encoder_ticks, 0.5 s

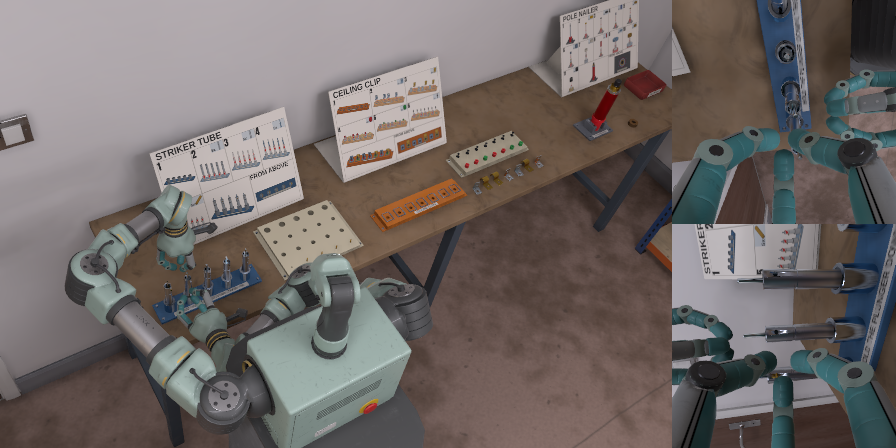R joints 52 -4 -106 103 31 -148 6, 466 106 109, 99 1 -17, -15 50 -86, 15, tips 0 -16 146, 14 7 147, -14 7 147. L joints 101 24 -107 90 -108 93 -122, 532 106 173, 0 0 -100, -93 -37 0, 10, tips 0 13 146, 11 -6 146, -11 -6 147. Torso joints 365. Base. Camera -476 455 1687, 48 -40 -78, -52 -85 11
2638,1998,837,3217,2404,367,2116,15,0,-16,146,14,7,147,-14,7,147,3194,2319,836,3077,818,3107,663,10,0,13,146,11,-6,146,-11,-6,147,365,0,0,2048

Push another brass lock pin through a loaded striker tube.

2653,2204,1012,3473,2659,396,2017,15,0,-16,146,13,8,147,-13,8,146,3191,2305,839,3071,818,3106,672,10,0,14,147,11,-7,147,-11,-7,147,364,0,0,2048
